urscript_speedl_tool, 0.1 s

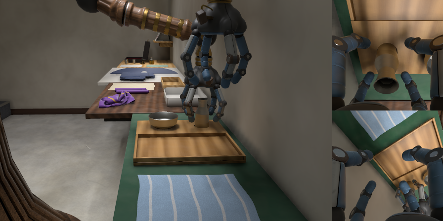R 128 108 724, 0 100 0, -26 0 96, 88, tips 0 -54 179, 54 0 179, 0 54 179, -54 0 179. L 134 287 1008, 0 100 0, -66 0 -75, 102, tips 0 60 179, 60 0 179, 0 -61 179, -61 0 179. Base. Camera 1159, 0 26 96, 100 -1 0

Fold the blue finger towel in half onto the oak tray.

speedl(in_tool([0.000, 0.000, 0.000, 0.00, 0.00, 0.00]), a=5) # right
rq_move(139) # right
set_thumb([0.000, 0.000, 0.000]) # right
set_index([0.000, 0.000, 0.000]) # right
set_middle([0.000, 0.000, 0.000]) # right
set_ring([0.000, 0.000, 0.000]) # right
speedl(in_tool([-0.002, -0.002, -0.124, 0.00, 0.00, 0.00]), a=5) # left
rq_move(122) # left
set_thumb([0.000, 0.000, 0.000]) # left
set_index([0.000, 0.000, 0.000]) # left
set_middle([0.000, 0.000, 0.000]) # left
set_ring([0.000, 0.000, 0.000]) # left
set_base([0.000, 0.000, 0.00])
